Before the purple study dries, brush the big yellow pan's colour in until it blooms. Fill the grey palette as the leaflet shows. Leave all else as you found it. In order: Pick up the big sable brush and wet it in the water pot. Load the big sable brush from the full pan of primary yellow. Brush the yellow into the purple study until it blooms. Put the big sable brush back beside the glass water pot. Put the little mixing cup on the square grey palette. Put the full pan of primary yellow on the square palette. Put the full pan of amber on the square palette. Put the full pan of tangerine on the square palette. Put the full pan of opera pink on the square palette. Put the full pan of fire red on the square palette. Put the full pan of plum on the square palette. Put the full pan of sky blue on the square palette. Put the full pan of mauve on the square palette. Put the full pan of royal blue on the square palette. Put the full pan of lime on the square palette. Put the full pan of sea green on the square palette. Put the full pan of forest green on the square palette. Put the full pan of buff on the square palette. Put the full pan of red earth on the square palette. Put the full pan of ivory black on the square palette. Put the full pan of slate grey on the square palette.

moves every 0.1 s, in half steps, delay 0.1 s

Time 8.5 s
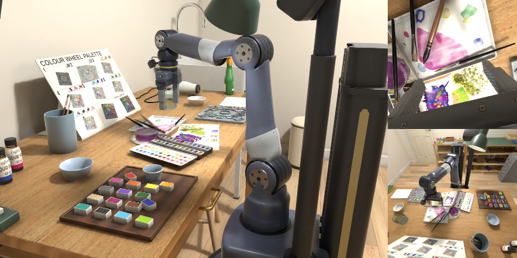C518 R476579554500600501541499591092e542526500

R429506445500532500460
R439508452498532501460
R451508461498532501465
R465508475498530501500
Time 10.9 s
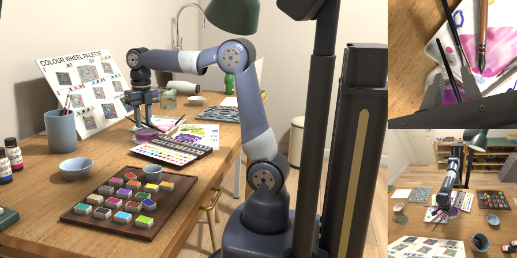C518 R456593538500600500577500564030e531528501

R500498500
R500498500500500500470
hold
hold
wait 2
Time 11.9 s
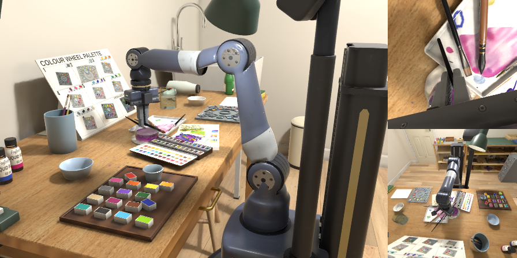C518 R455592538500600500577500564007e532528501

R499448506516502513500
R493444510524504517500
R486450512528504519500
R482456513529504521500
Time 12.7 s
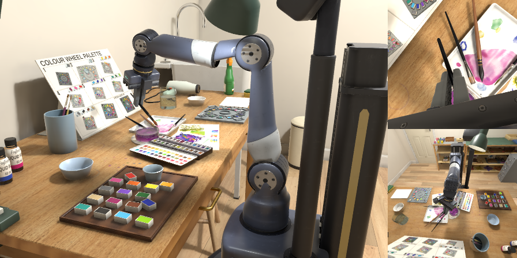C518 R451573541476591533580499560007e544525493

R490470502528504519500
R493476500525502519500
R496490501518502515500
R494508502511502509500
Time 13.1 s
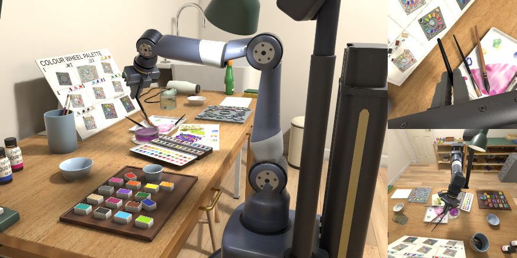C518 R448567542465578551582500557007e550524490

R495526503
R497538502
R500538503
R501530502
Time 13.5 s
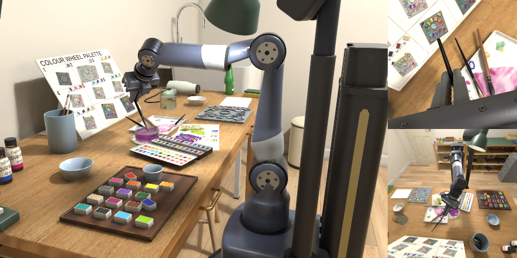C518 R447571542462574555582500557007e551524490

R503518500
hold
hold
R500498500
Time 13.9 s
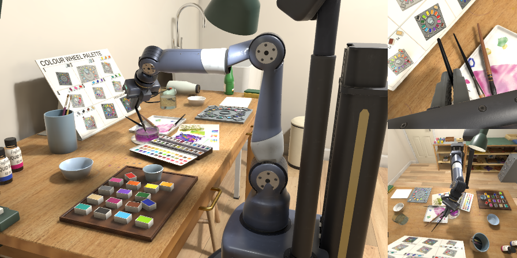C518 R447576543462574555582500557007e551524490

hold
hold
R495474496500492500500
R488450489500482500500
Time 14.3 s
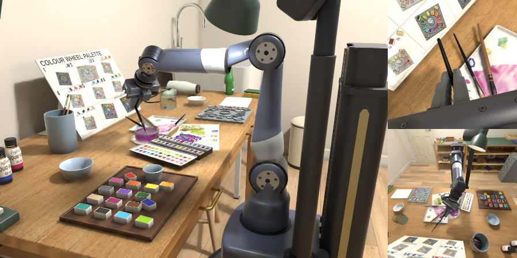C518 R447576543462574555582500557007e551524490

R486444473500474500500
R485452454500468500500
R489464425500464500500
R497478399498466501500
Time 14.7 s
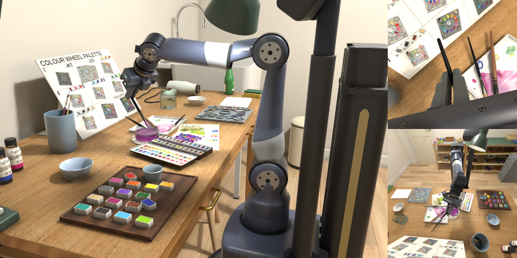C518 R444565537453574548571500571007e554524489

R505492389498470501500
R509498388500474500500
R509502388500474500500
R510504385499472498500
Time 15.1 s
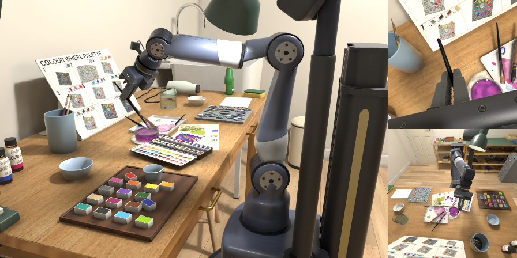C518 R445562514443574536553500585007e562524488

R511506387499470498500
R511506387498470501500
R511504387498470501500
R514504388499470498500
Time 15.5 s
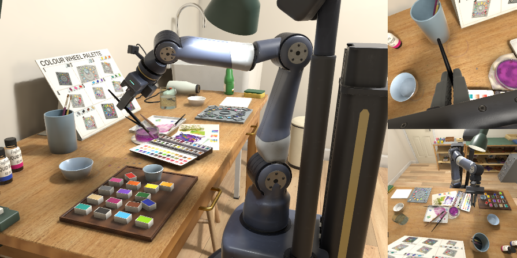C518 R447563489437574523534500594007e567524490

R515504386499470498500
R515504386499472498500
R518504387498474501500
R520506386498474501500
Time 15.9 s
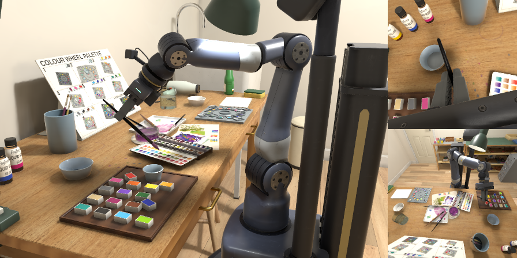C518 R450564464434574509513499599007e566524493

R519508389499476498500
R516508391499476498500
R513510400500474500500
R507512419498474501500
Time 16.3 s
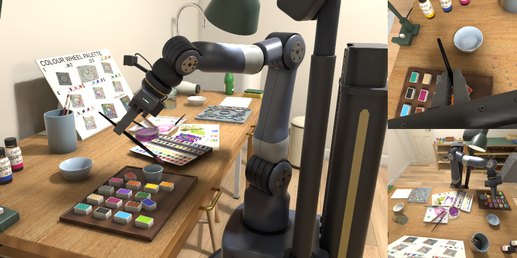C518 R455565439433574497494499600007e562524492

R495518447497482500500
R485522476499492498500
hold
R497504500
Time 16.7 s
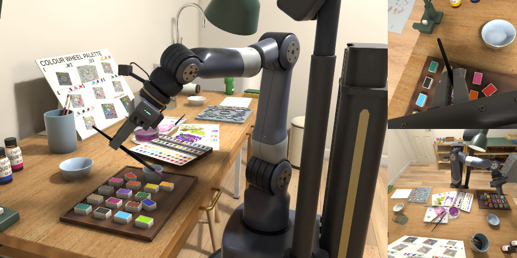C518 R454569427434574487481500598007e557524489

hold
R500500503
R500500503
R493508500
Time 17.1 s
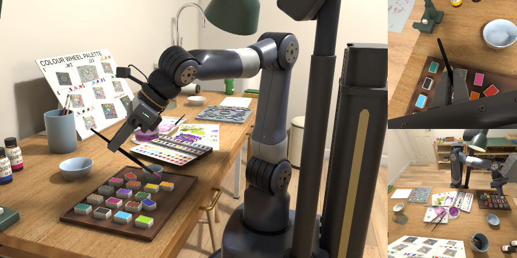C518 R454570427434574487481500598007e557524488

R484516499
R484516499
R487512499
R490510500
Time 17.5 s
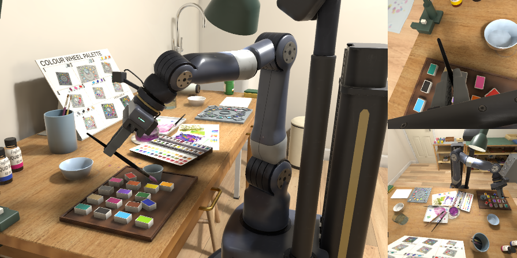C518 R451572426434574487481500598007e555524487

R492508499
R493506497
R493506497
R497504495
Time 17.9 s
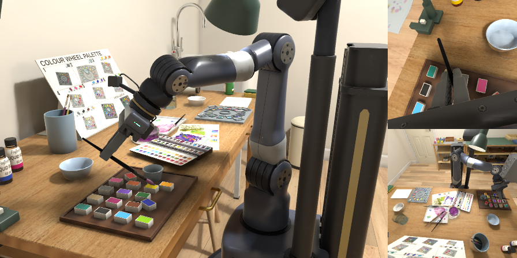C518 R449574426435575488481500598007e554524485

R499502496
R500500500
R497500507
R498500511
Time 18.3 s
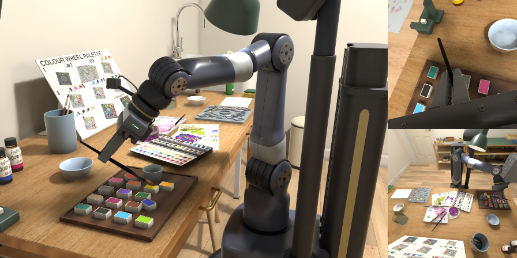C518 R449575425434575487481500598007e553524485

R498500511
R500500503
R501500494
R501500492
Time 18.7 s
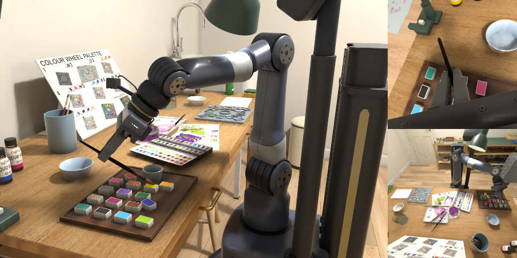C518 R448575426434574487481500598007e553524485

R501500492
R500500500
R499500508
R498500511
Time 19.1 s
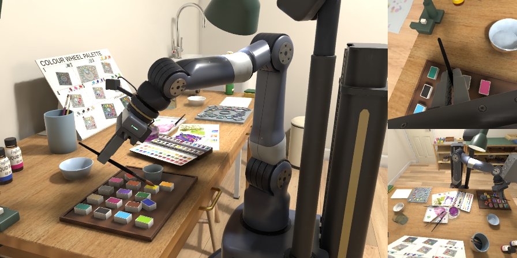C518 R448576425434575488481500598007e552524484

R499500508
R500500503
R500500497
R501500492
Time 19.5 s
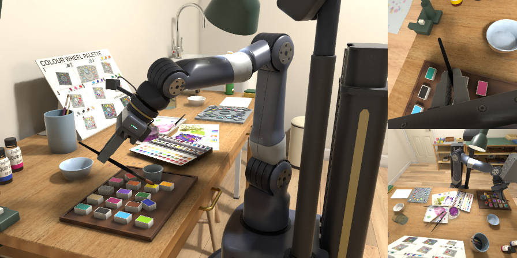C518 R448576426434574487481500598007e553524485

R501500492
R500500500
R497500507
R498500511
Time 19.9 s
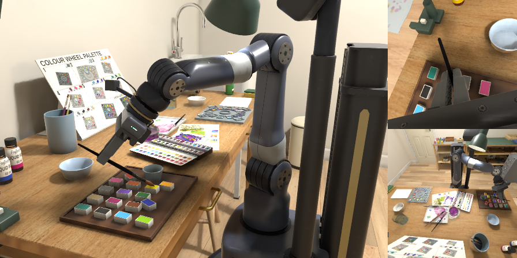C518 R448576425434575488481500598007e552524484

R498500511
R500500503
R499500496
hold
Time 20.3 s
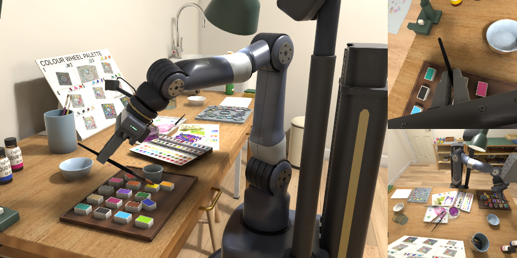C518 R447576426434574487481500598007e552524485

hold
hold
hold
hold
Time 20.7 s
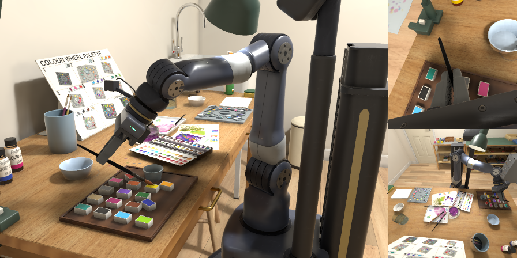C518 R447576425434574487481500598007e552524484

hold
hold
R518482505500496500500
R531464510500494500500
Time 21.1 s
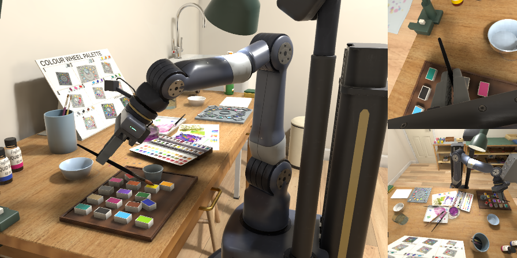C518 R447576425434574487481500598007e552524484

R535460529500492500500
R529468551499488498500
R519478575500490497500
R507488593500492497500
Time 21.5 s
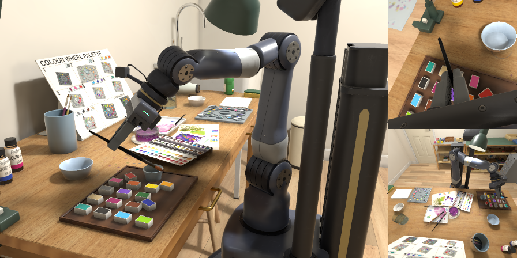C518 R454569431435574483475500597007e560524491

R502496599502492499500
R500496598500492500500
R503496598500492500500
R506496596502492499500
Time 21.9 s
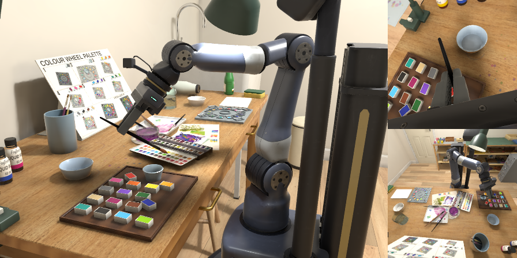C518 R454567452437575479468500595007e570525493

R511498595502492499500
R515496594500492497500
R522498594500490497500
R527498594502490499500
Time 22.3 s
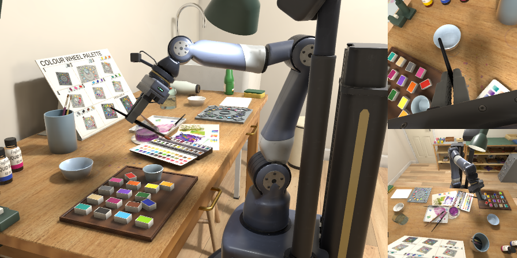C518 R456567473440576475462500593007e576526489

R530498591502492499500
R535498591502492499500
R537500591502492499500
R537504591500492497500
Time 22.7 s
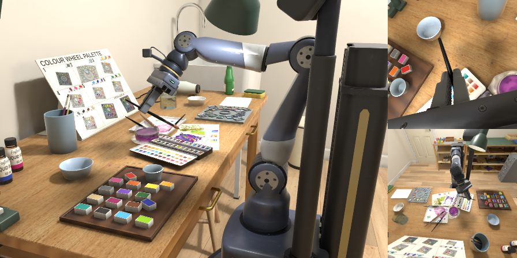C518 R463566493442576472456500590007e577526482

R534518586500490497500
R526536575500490497500
R505554538
R486564505502498499500
